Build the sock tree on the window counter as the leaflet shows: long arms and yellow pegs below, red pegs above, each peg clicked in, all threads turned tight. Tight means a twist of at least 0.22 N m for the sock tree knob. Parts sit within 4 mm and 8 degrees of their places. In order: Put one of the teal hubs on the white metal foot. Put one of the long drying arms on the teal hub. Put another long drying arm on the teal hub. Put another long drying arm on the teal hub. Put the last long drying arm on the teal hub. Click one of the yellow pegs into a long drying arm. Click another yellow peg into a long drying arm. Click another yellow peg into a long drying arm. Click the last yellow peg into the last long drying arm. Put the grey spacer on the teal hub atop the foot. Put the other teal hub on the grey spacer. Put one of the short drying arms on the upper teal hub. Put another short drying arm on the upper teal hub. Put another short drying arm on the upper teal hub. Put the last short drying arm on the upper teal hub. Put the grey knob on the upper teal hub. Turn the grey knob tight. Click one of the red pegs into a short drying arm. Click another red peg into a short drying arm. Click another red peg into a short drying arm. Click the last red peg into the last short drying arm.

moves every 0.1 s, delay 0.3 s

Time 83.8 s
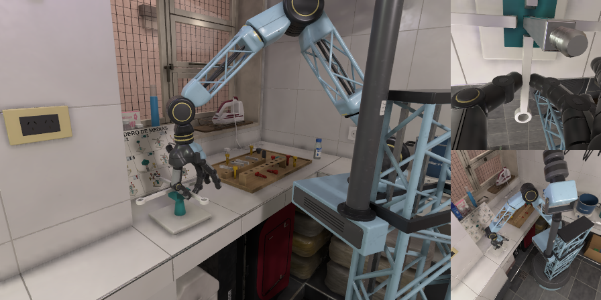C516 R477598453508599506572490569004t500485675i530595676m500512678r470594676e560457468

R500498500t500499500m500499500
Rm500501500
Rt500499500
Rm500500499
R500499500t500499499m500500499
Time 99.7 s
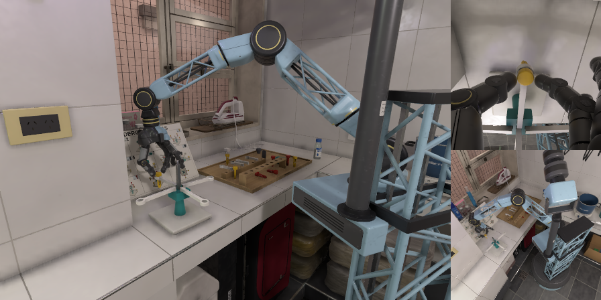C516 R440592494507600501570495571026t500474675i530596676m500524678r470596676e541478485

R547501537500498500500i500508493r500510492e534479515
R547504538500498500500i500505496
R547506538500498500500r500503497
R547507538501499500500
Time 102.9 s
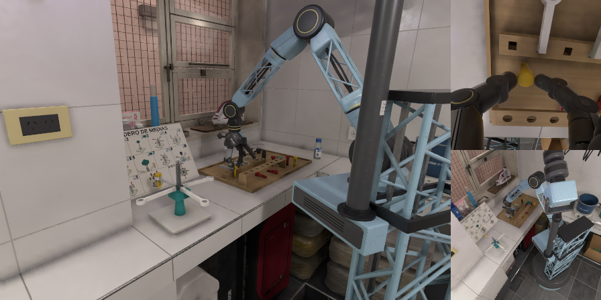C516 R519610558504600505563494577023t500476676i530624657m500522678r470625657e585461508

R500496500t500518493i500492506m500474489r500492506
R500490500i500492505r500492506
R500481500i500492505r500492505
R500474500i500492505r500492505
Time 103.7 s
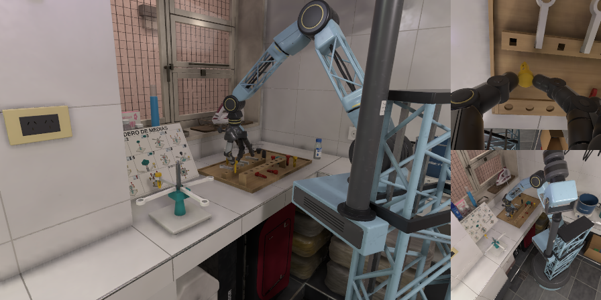C516 R519602558504600505563494577018t500478675i530606670m500519677r470606671e587458505

R500494500i500495502
hold
hold
R500495498
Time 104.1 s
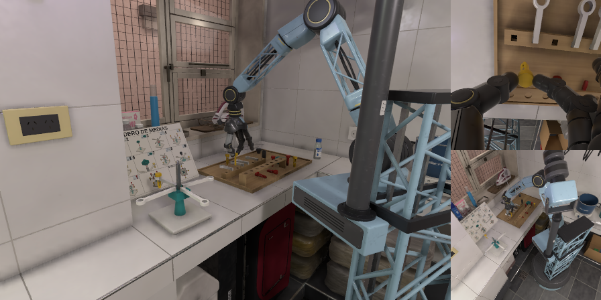C516 R518593558504600505563494577018t500478675i530596675m500519677r470600675e591454500

R499489494
R496488481500499500500
R492490466500498500500
R489490453501498500500e505489477
R487489445501498501500e506488474
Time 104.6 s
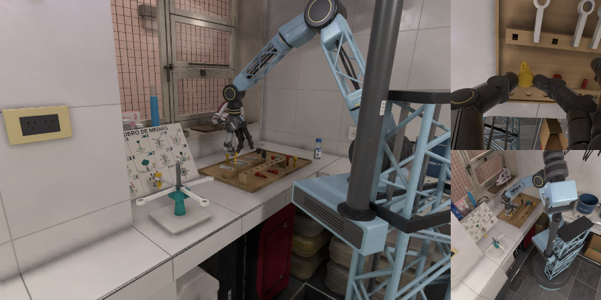C516 R518591557504600505563494577018t500478675i530595676m500519677r470599675e591453499

R487490443500497501500e504489472
R486490442
R486490442499498501500
R487490442500497501500
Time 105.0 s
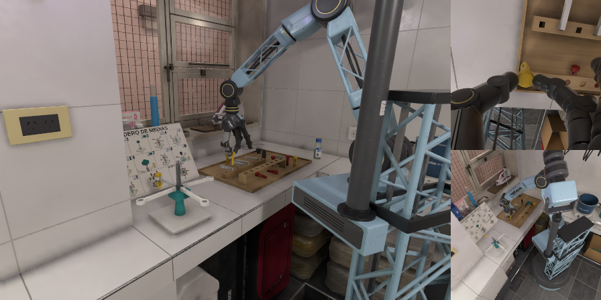C516 R514586538503600507561493579018t500478675i530595676m500519677r470599675e593448489

R487491442500497501500
R486492441499497501500
R486493442499497501500
R486493442
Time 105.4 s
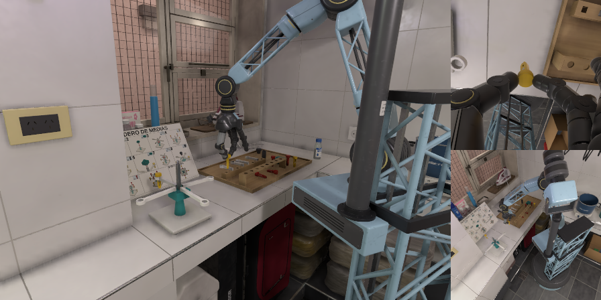C516 R508582514501600507558493581018t500478675i530595676m500519677r470599675e595444477

R486494442500498501500
R486494442500497501500
R486494441500497501500
R486495442500497501500
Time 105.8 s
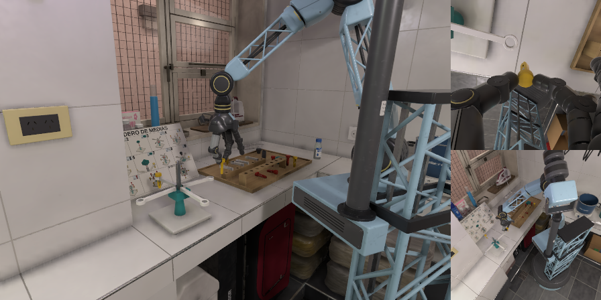C516 R502579488500600507555494583018t500478675i530595676m500519677r470599675e595443468

R486496442
R487497444499498501500e487503495
R489500450499497501500
R491505461
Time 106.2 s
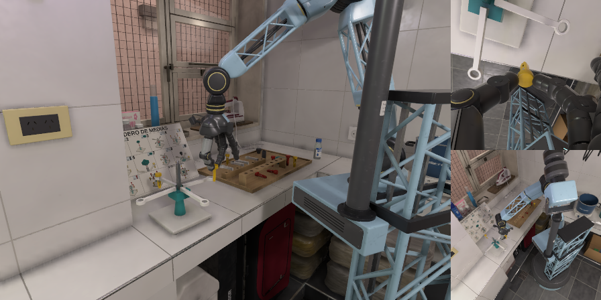C516 R496576463498600509552494585018t500478675i530595676m500519677r470599675e592442462

R494509477
R498511491
R500508499
hold
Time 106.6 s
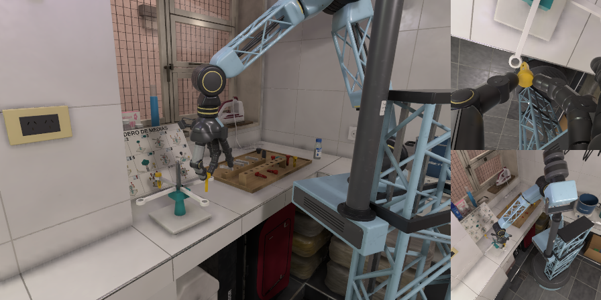C516 R491577442497600509549494587018t500478675i530595676m500519677r470599675e586444460

hold
hold
hold
hold
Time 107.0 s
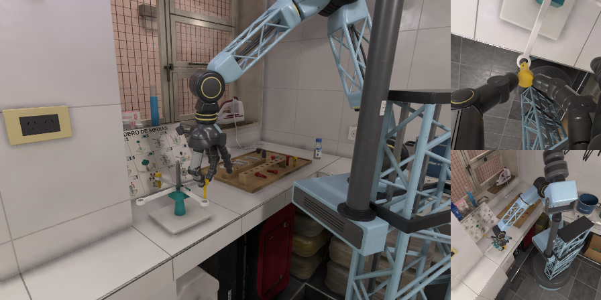C516 R490580439497600508549495587018t500478675i530595676m500519677r470599675e584445460

R500503500501500500500
R501507500
R501509499
R500508500
R500509500
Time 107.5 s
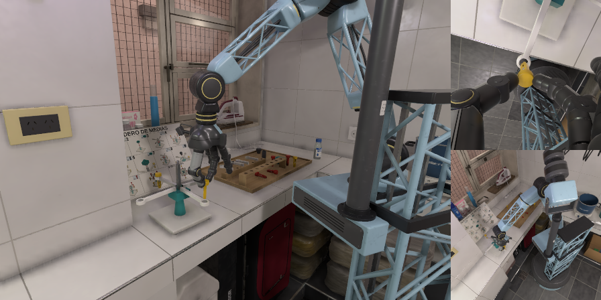C516 R490581439497600509549494587018t500478675i530595676m500519677r470599675e583445460

R500510500
R500510500
R500510500501500501500
R501511499502500502500
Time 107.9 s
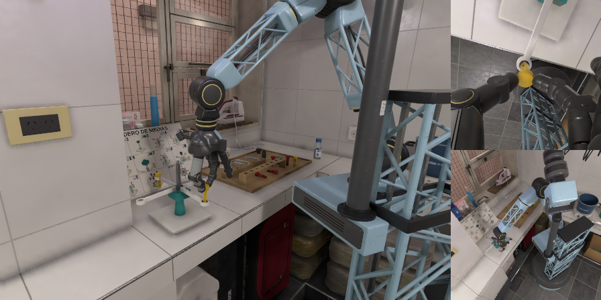C516 R490585439497600509549494587018t500478675i530595676m500519677r470599675e581446460

R502511498502500502500
R501511499
R500511501
R500511501
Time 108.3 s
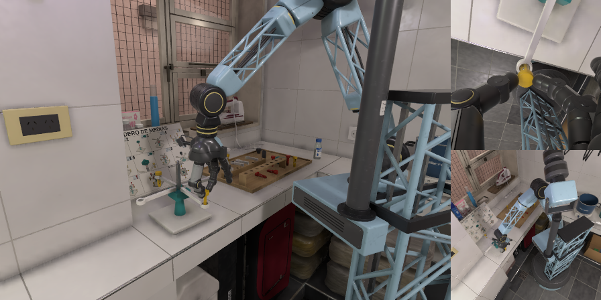C516 R490589439496599510549493587018t500478675i530595676m500519677r470599675e578447460

R500511501
R500512501
R499514502
R499513501
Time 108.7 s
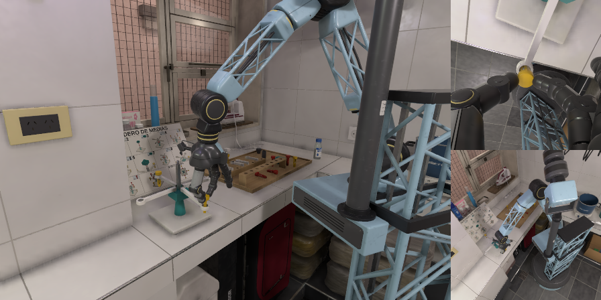C516 R491593439495599511549493587018t500478675i530595676m500519677r470599675e576448460

R500510500
R500506500
hold
hold
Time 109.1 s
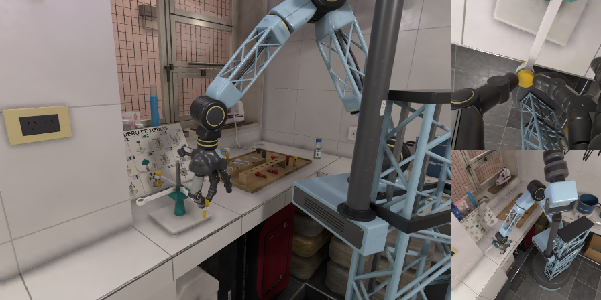C516 R490598439495599511549493587018t500478675i530595676m500519677r470599675e573449460

hold
R500506501500500500500
hold
hold
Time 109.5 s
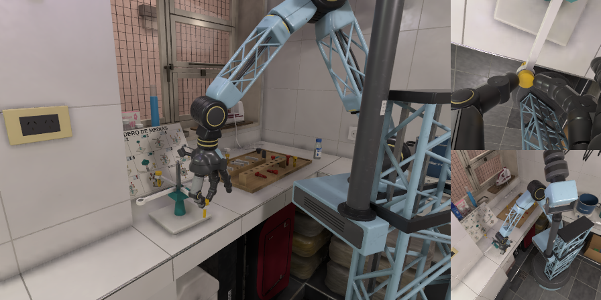C516 R490597439495599511549493587018t500479674i530595676m500520677r470599675e572449460

R500503501499499498500
R499499501498499497500
R499495502496498497500e498503512
R499492502496498497500
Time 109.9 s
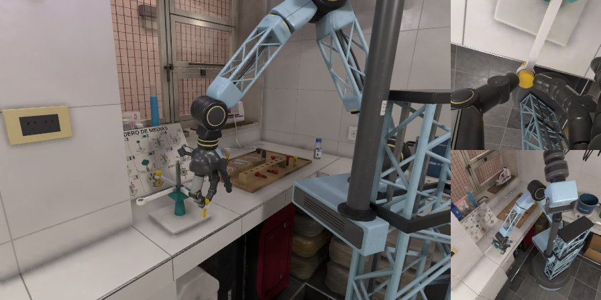C516 R490597439495599511549493587018t500479674i530595676m500520677r470599675e573449460

R499494501
R500498500499499499500
hold
hold
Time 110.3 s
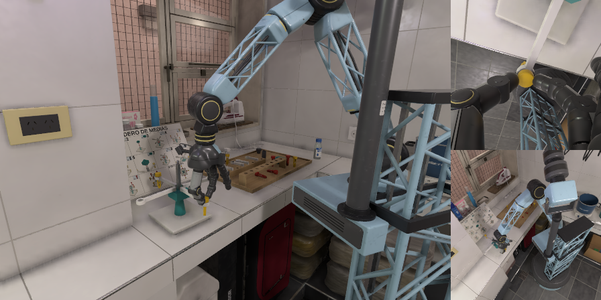C516 R490595440499600507547495588018t500478675i530595676m500520677r470599675e573450464

R500499500
R500500499t500514495m500479491
R500502499501500500500t500505498m500491497
R501503499502500501500t500499500m500500501
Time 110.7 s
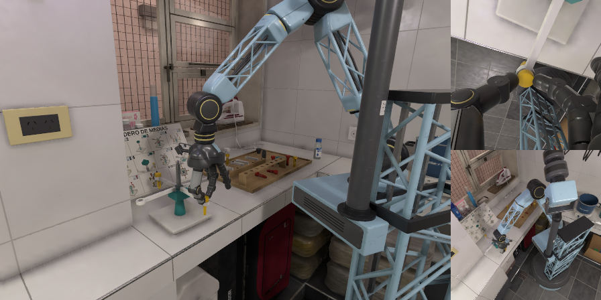C516 R490595440499600506546495588018t500478675i530595676m500520677r470599675e573450464

R501503500m500501500
Rt500499500
Rm500500499
R500499500t500498500m500502500
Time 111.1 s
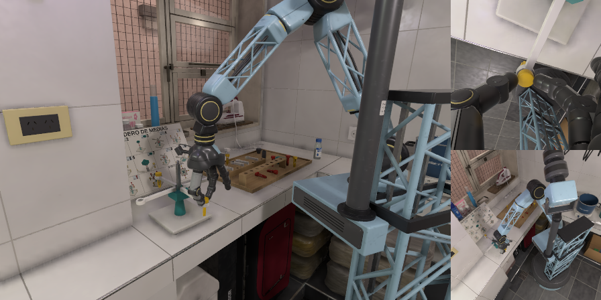C516 R490595439499600508546494588021t500477675i530595676m500521678r470599675e572450463

R500494500t500494500i500508496m500506500r500507496
R500488501t500493500i500516491m500507500r500514491
R501477509t500495501i500517491m500505501r500515491
R502470519i500516490r500514490
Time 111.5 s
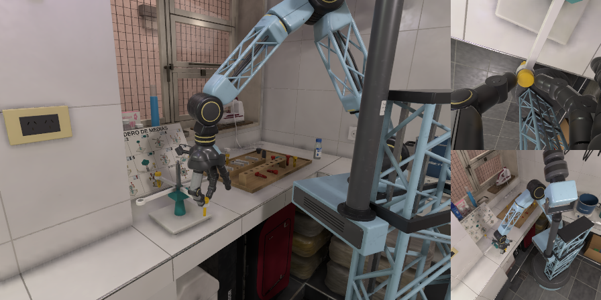C516 R490595440498600508546494588024t500475675i530595676m500523677r470599675e573450463

R505476537t500498501i500513490m500502501r500513490
R506489552t500499500i500511491m500501500r500510492
R506499561i500508493
R507503562500500499500r500503497
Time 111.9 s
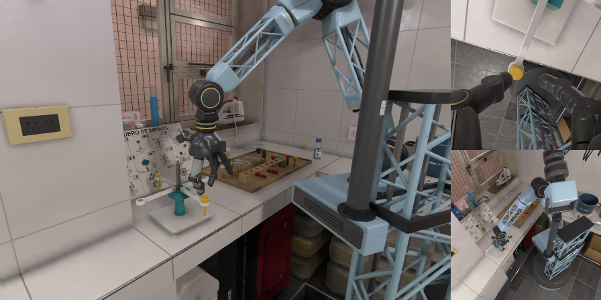C516 R491585445498600508546494588036t500469676i530614665m500529678r470616664e579447463

R508504562i500503498e507502521
R507503562500499499500
R507503563r500503497
R507503562
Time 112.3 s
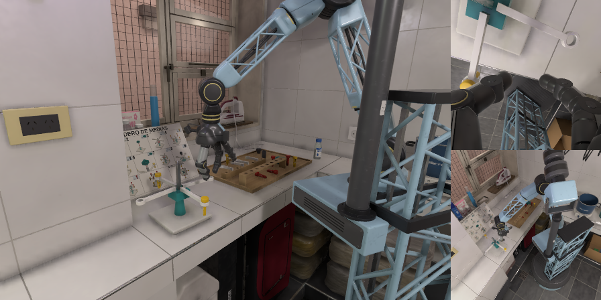C516 R493585471499600507546494589037t500469676i530623657m500529678r470623658e586445468

R507504561
R508504562
R507504562501500499500
R507505562
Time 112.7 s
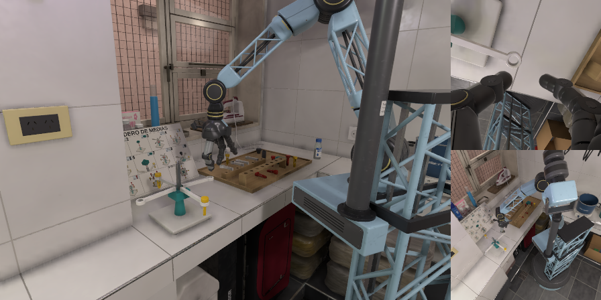C516 R496586498499600507545494589038t500469676i530625657m500529678r470622660e588447478

R507506561r500504496e500511530
R507505562500500500500
R508505562
R507506561
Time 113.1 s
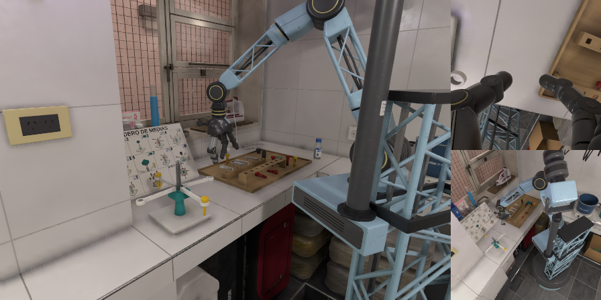C516 R499588524500600507545494589038t500469676i530625657m500529678r470622660e587450488

R507507560501499499500
R507507561r500505496
R507507562
R507507562r500503497e500522533
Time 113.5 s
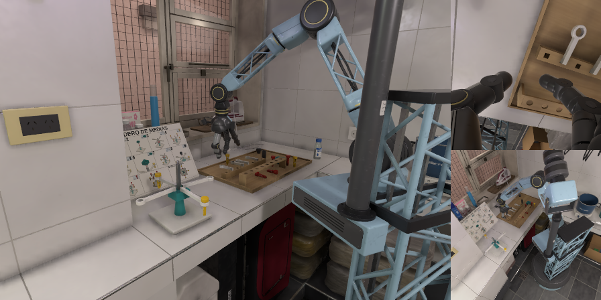C516 R502591551501600506545494589038t500469676i530625657m500529678r470622660e587456501

R507507561500500500500e500524534
R507508561e499525533
R507507561501500499500e498527531
R507508560
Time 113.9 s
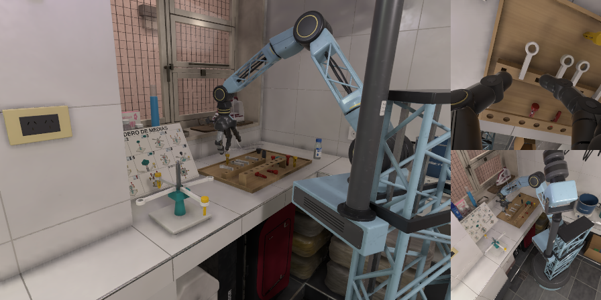C516 R505594577502600506544494590038t500469676i530625657m500529678r470625656e586465515

R506510553
R504512543
R502513525
R501514510
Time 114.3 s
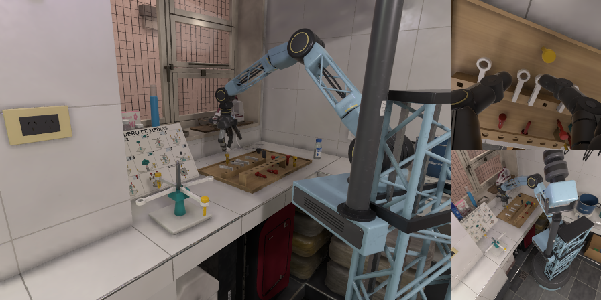C516 R509597603503600506544494590038t500469676i530625657m500529678r470625656e585477529

R500509502
hold
hold
R500499499500499500500
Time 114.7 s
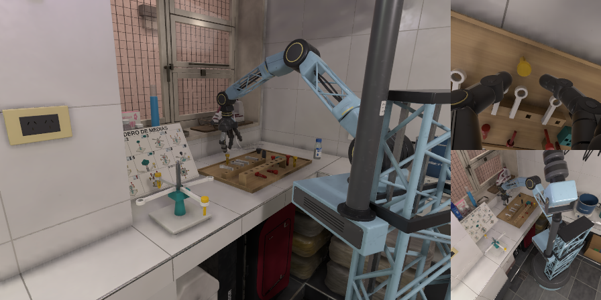C516 R509603613503600506543494590038t500469676i530625657m500529678r470625656e584485536

hold
R501500500500500500500
hold
R500500500
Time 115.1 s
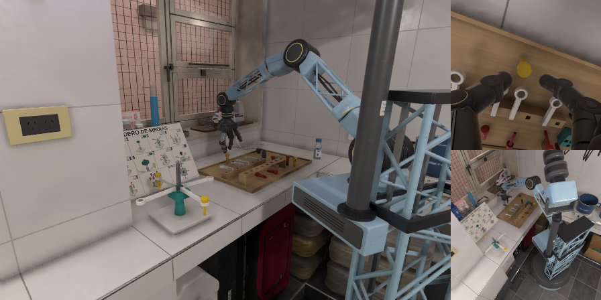C516 R509603613502600506543493590038t500469676i530625657m500529678r470625656e583485536

R500502500
R500506499
R500510499
R500513500
R500514501t500503500m500497500
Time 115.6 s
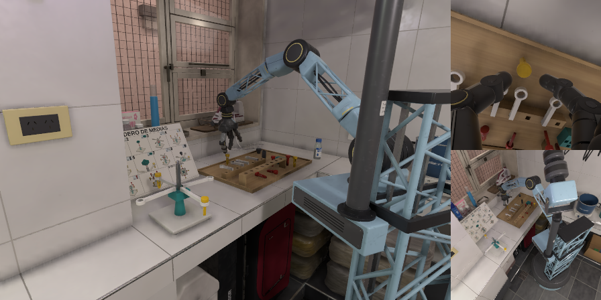C516 R510604613503600506543493590038t500469676i530625657m500529678r470625656e583485536

R500511500t500507500m500493500
R500507499t500510500m500490500
Rt500502500m500498500r500499501
Rt500507498i500497502m500489497r500496504
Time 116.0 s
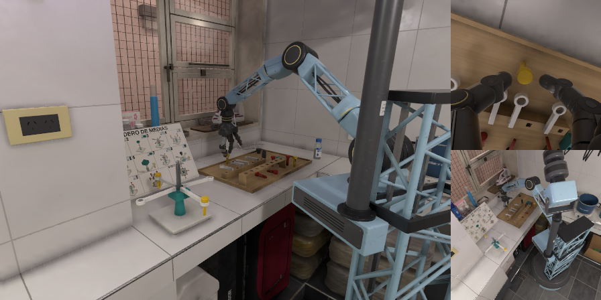C516 R510609613503600506543493590035t500470676i530625657m500528678r470625656e582487538

Rt500502499i500499500m500496499r500499501
R500500500t500510497i500497502m500486495r500496504
Rt500516494i500493505m500477491r500495504
R500498500t500519493m500473488r500492507
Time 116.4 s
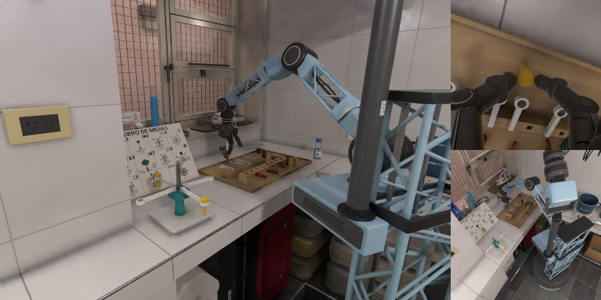C516 R510610613503600506543493590022t500476675i530623658m500521677r470624658e582488538

R500493500i500492506r500492506
R500486500i500492505r500492506
R501479500i500492505r500492506e506492497
R501473500i500492505m500473488r500492505e507490495
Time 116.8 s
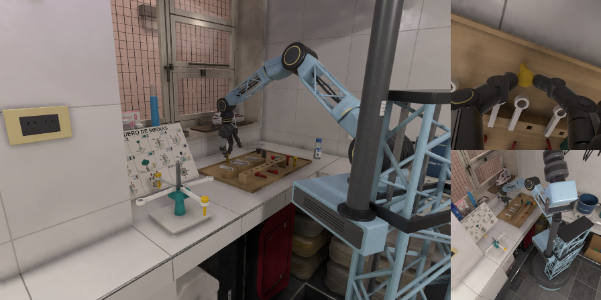C516 R509610613503600506543493590018t500478675i530617663m500519677r470617664e582488538

R501469501e505490493
R500472500i500495504r500498501e504491494
R500479500i500494503r500496502
R500489500i500494504r500495503
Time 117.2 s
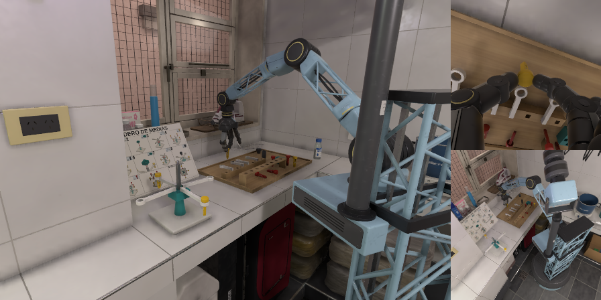C516 R510600613502600506543493590018t500478675i530608668m500519677r470607671e584484536

R500496500i500493504
Ri500495503r500496502
Ri500494503
hold
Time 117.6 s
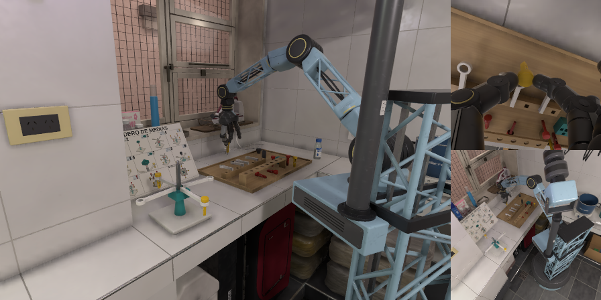C516 R510593613502600506543493590018t500478675i530602672m500519677r470602673e585481534

R499498499r500498501
R499492497
R499489489500497500500
R497489476500493500500
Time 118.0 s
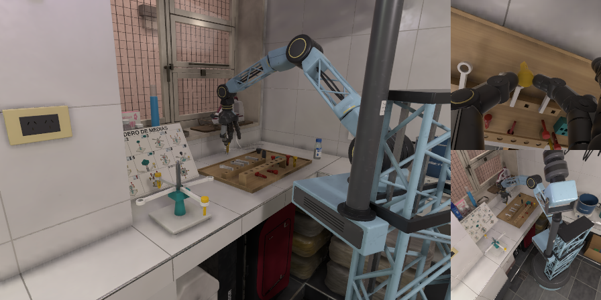C516 R510593613503600506543493590018t500478675i530596676m500519677r470599675e585481534

R495490462499490500500
R493489450499488500500
R492489443499486501500e511475476
R491489440498484501500e512476476
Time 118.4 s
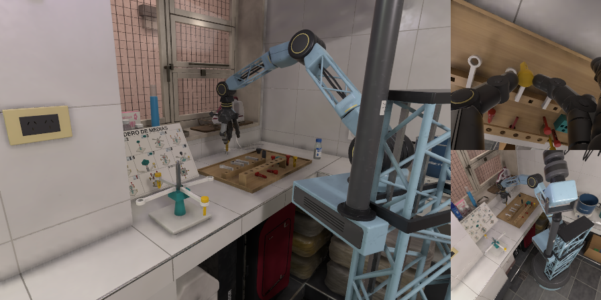C516 R508589606502600506537493593018t500478675i530595676m500519677r470598675e587477531

R492490441498484501500e510478476
R491490440498485501500e509479476
R491490440498485500500e508481476
R491490440498484501500e507483476
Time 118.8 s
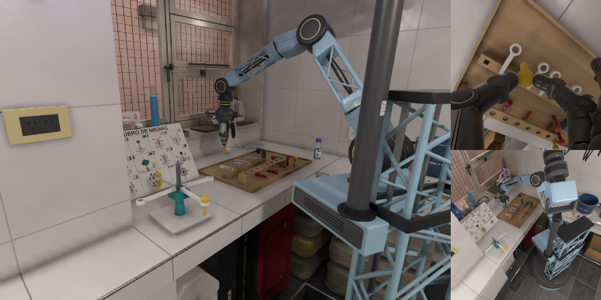C516 R505584581499600505516495599018t500478675i530595676m500519677r470598675e591467520

R491492440499484501500e507484476
R492492440499485501500
R491492440499485501500
R491493440498484501500
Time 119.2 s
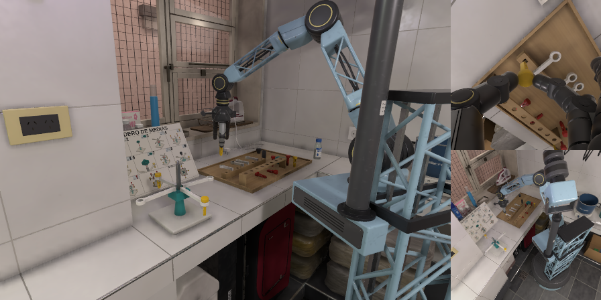C516 R501580556497600504493496600018t500478675i530595676m500519677r470598675e594458509

R491494440499484501500
R492495440499485501500
R491495440499485501500e502493484
R491495441499485501500e502494486
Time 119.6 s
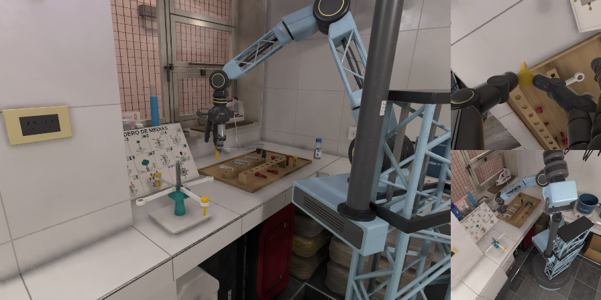C516 R497577530495600503470496595018t500478675i530595676m500519677r470598675e596452498

R492497446499486501500
R493502453499488501500
R495507468499491501500
R498511485
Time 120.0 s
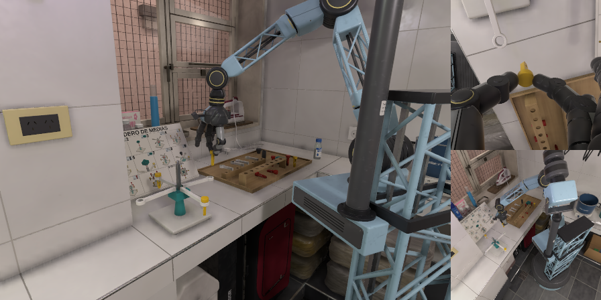C516 R493575504492600502449495586018t500478675i530595676m500519677r470598675e597448490

R500510495
R500506499
hold
hold
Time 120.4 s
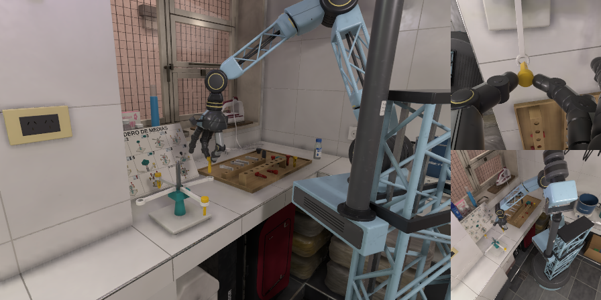C516 R492579492492600500440495580018t500478675i530595676m500519677r470598675e595447487

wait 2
R501503501
R502506502
R501508502
R500509500
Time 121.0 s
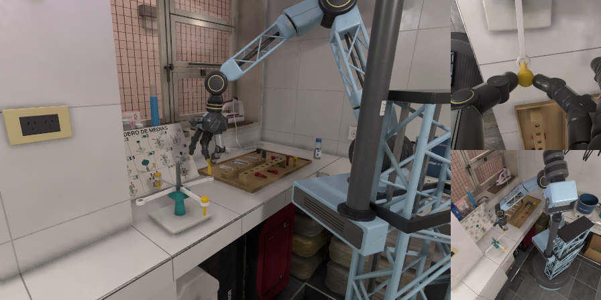C516 R491579492491600500441495580018t500478675i530595676m500519677r470598675e594448488

R500510499
R500510499
R501510500500500501500
R501511501499500502500
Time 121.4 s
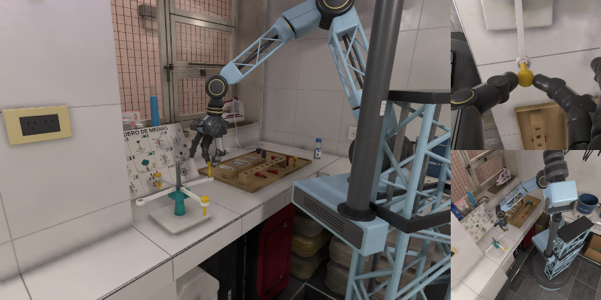C516 R492583493492600500441495580018t500478675i530595676m500519677r470598675e593449489

R502511501498500502500
R502511502498500502500
R501510501
R500510500
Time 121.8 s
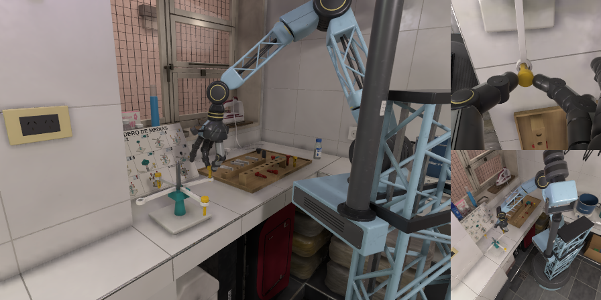C516 R492588493490599499441495580018t500478675i530595676m500519677r470598675e591450491

R499512499
R499512499e494506508
R500512499
R500513499
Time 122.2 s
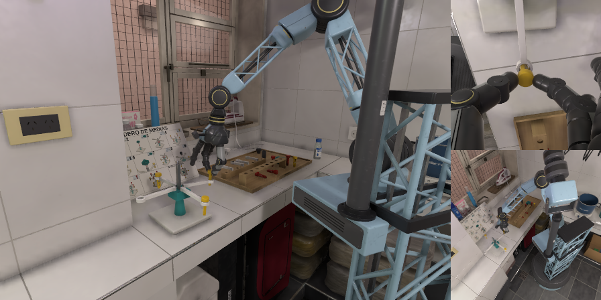C516 R492592493488599498441495580018t500478675i530595676m500519677r470598675e590451493

R499513499
R499510499
R500507500
hold
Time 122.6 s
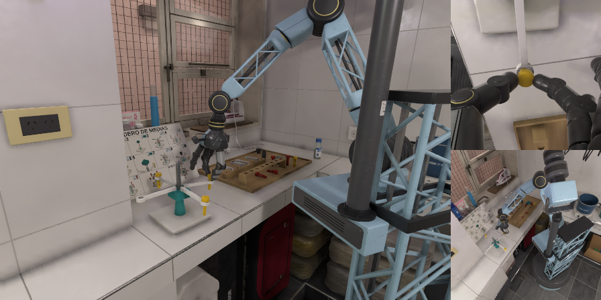C516 R492597493488599498441495580018t500478675i530595676m500519677r470598675e588453496

hold
hold
hold
hold
